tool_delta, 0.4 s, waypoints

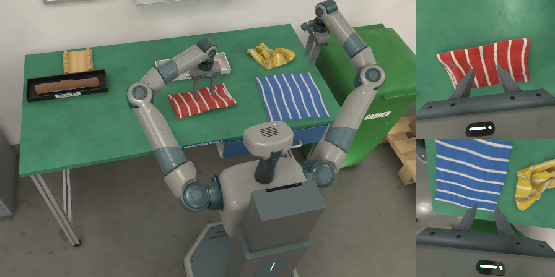R 528 1175 1378, 0 100 0, -24 0 97, 50. L 41 1278 1228, 0 100 0, -95 0 -31, 63. Base. Camera 2195, 4 80 60, 100 -5 0

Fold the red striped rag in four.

R500500500 L506500541500500495501 B500500500
